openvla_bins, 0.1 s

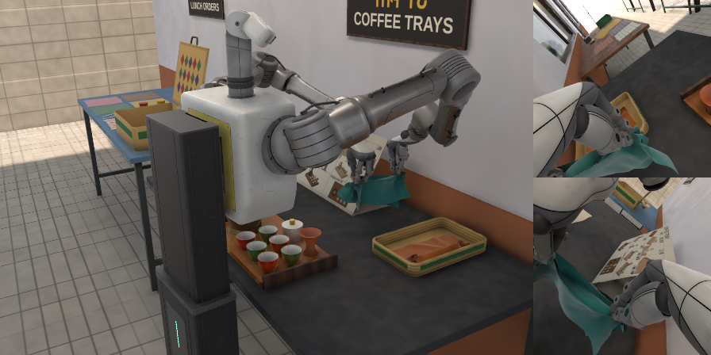R 430 -22 1730, 5 93 36, -46 -30 84, 0, tips 18 45 135, 26 53 135, 7 55 136, -11 47 60. L 290 9 1667, 4 93 36, -46 -30 83, 0, tips 17 -41 135, 25 -54 135, 4 -51 134, -11 -47 60. Base. Camera 828, -4 -93 -36

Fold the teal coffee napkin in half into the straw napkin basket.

133 133 133 128 128 128 0 128 128 128 128 128 128 128 128 128 128 128 128 133 133 133 128 128 128 0 128 128 128 128 128 128 128 128 128 128 128 128 128 128 128
